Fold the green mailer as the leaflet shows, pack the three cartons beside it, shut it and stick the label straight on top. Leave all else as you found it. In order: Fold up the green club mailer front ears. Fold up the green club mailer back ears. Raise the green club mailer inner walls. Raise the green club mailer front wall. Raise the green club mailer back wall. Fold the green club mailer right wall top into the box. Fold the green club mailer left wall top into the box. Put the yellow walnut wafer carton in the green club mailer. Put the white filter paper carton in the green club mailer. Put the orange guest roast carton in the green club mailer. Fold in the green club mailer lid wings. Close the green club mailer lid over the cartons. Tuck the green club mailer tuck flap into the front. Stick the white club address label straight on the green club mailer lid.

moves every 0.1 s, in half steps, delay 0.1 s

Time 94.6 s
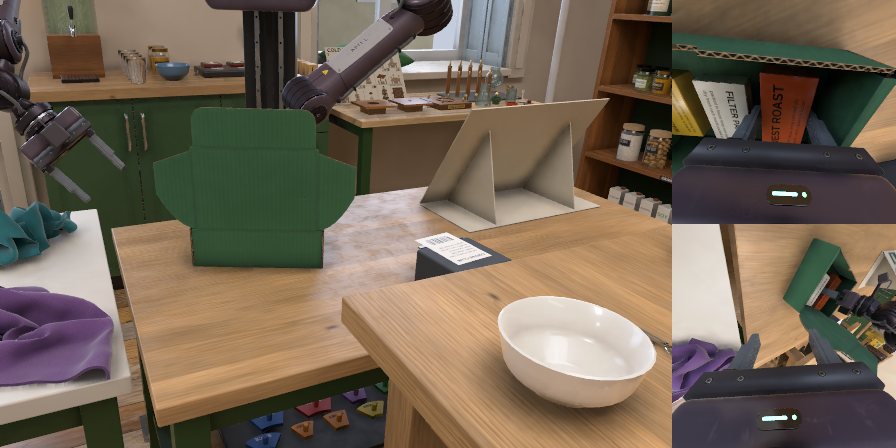C523 R404585488571571496560444557070e343492555 L484622509501598483600500503063e543507536

hold
L504498501
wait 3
R522498482 L502464502
R537498466 L502430502
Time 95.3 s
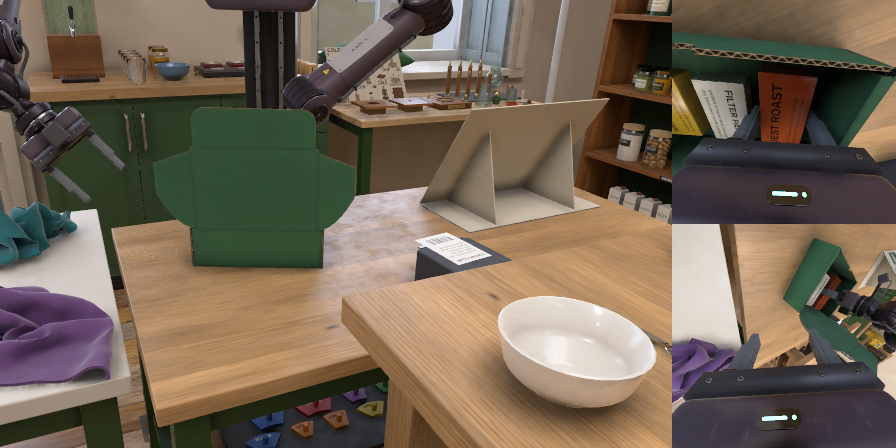C523 R404585488571571496560444557070e343492555 L484622509501598483600500503063e543507536

R529496475 L504412503e525458488
R511498494 L508404501500502500500
L530400503499504504500
L560406507498508510500e590438533
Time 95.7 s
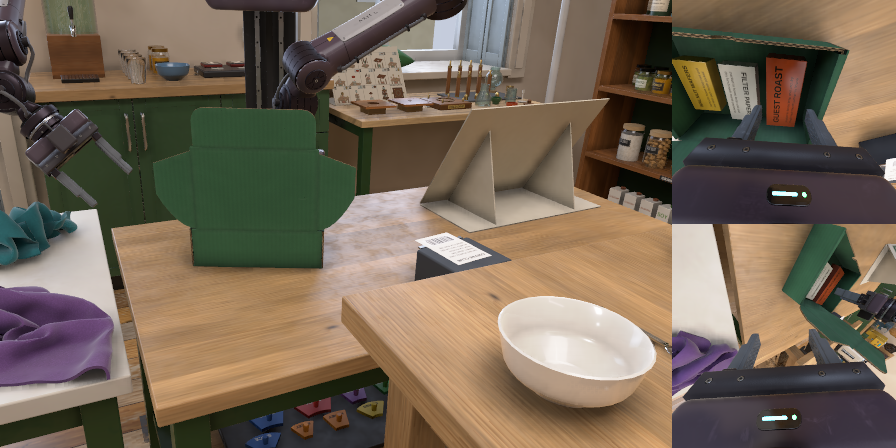C523 R409585482571571496560443557070e346494550 L485604509500598482600500502063e550499535

L586432510496516520500e616432568
L600460510497524528500e625440604
L608468508496530534508e613448628
L615466505493532539500e590456641
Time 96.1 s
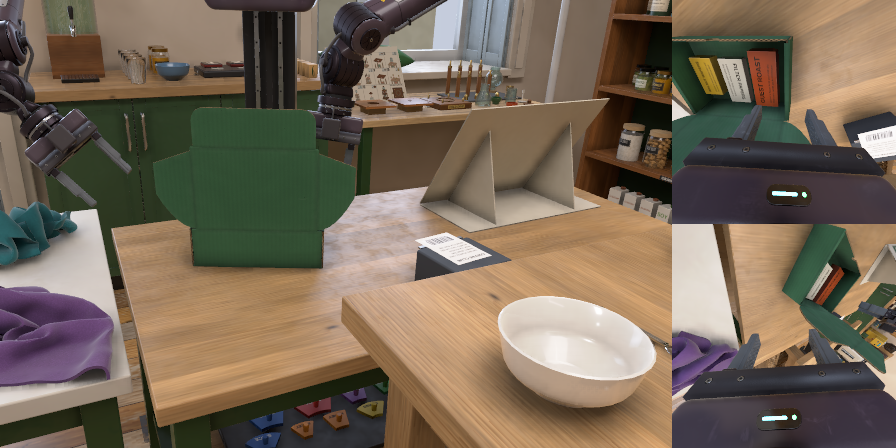C523 R409584482571571496560444557070e346494550 L501588510485597481599514491063e574485550

L610470488492534541500e557466612
L589482447492536541500e514486533
L559496411492534541500e483508460
L527504399493530537500
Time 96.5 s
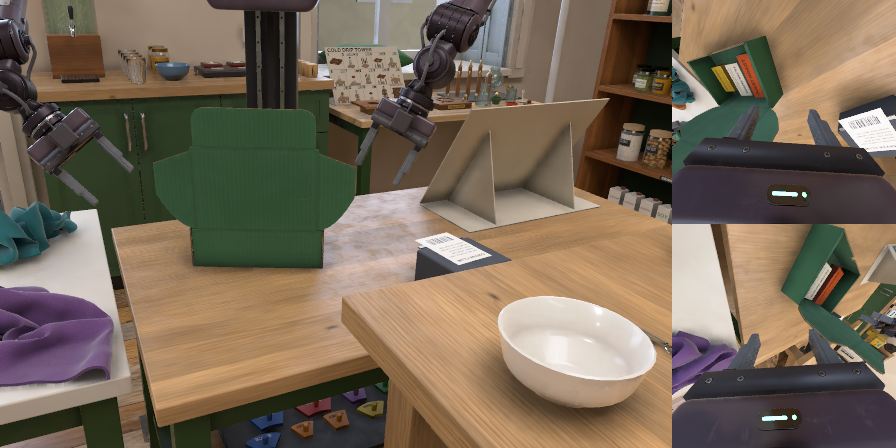C523 R409584483570571496560444557070e346494550 L525583506452586484584541465071e586478571

L508508400494528533500
L500506433496518522500
L500500476497506508500
L502496502498500502500e493498484
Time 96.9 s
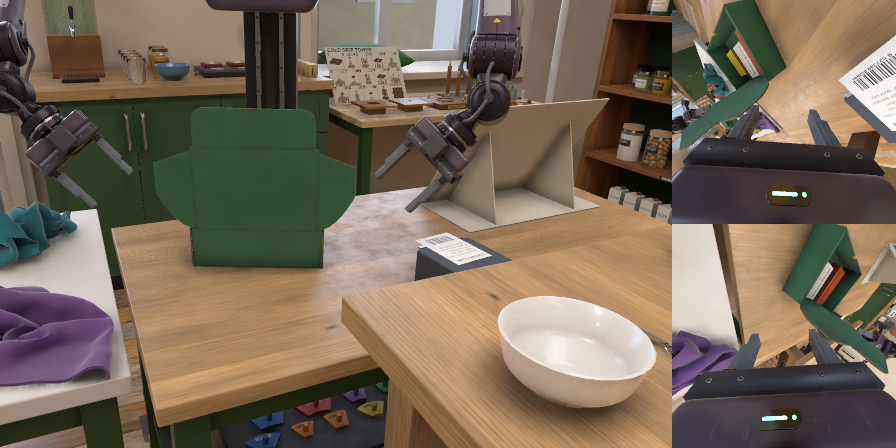C523 R409585482570571496560443557070e346494550 L528584485430571493563557448071e577484554

Le496496491
L500498502
hold
hold
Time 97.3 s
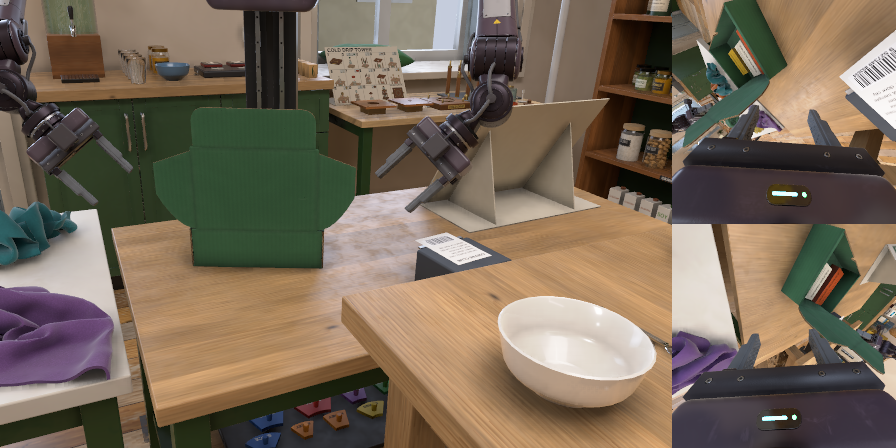C523 R409584483571571496560444557070e346494550 L529584485429570492563557447071e577484553

hold
R500498500 L498498502
hold
R500498502
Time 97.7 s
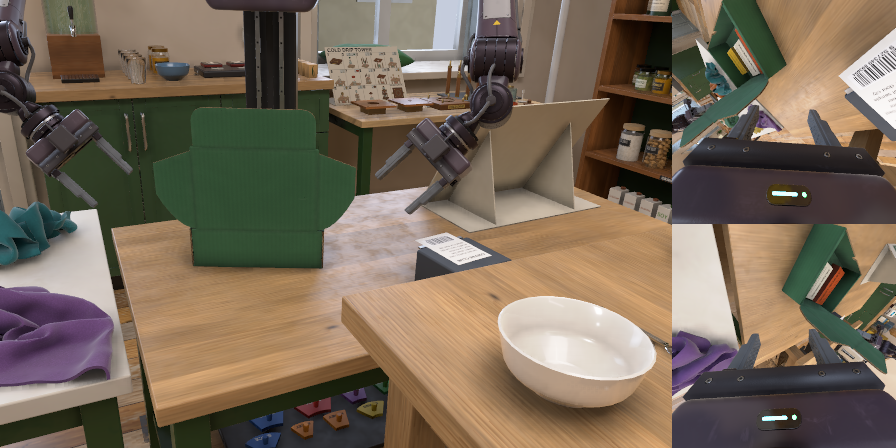C523 R409585482571571496560444557070e346494550 L529584485429570492563557447071e576484553

hold
hold
R528498501 L469500504
R555498500 L444500506
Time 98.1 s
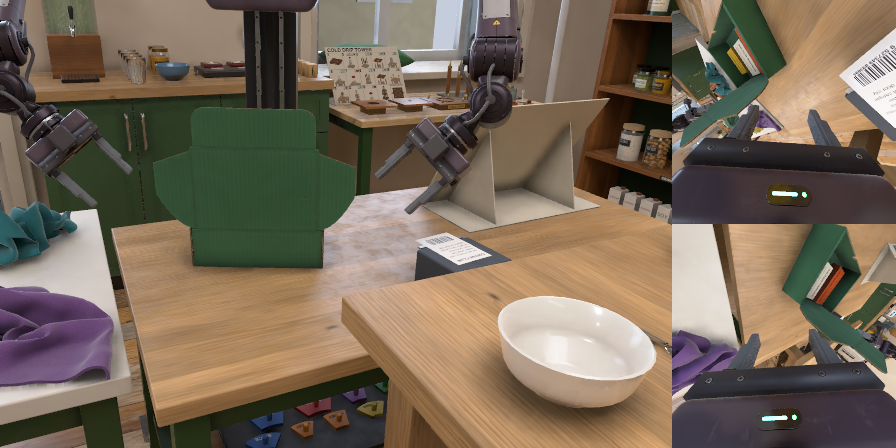C523 R409585482570571496560444557070e347494550 L528584485430571492563557447071e576484553

R548498507498500500500 L453500510498500500500
R528498515494498499500 L473496515492502499500
R516494525484490501500 L481494525484510499500
R520492536473478501500 L477492534474522497500
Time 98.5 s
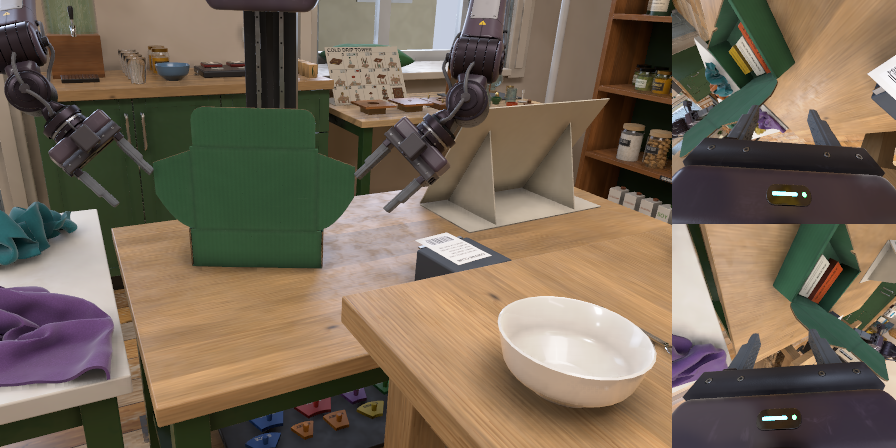C523 R418584483571571494559446560069e347495550 L519584487430571491563554444070e577485554

R532490538465466502500 L465488536466534496500
R545486533459458503500 L452484530458544496500
R552486526455452504500 L447484521454548496500
R551486522453450504500 L448486519452548495500
